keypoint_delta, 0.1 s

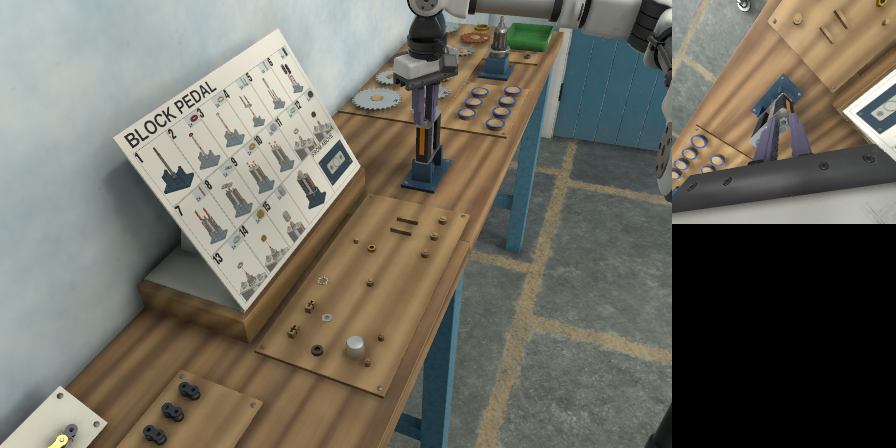R 133 499 967, 0 100 0, -86 0 -50, 16. Camera 643, -4 61 79, 100 7 0

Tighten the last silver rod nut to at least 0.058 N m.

R500500500496500498504500503
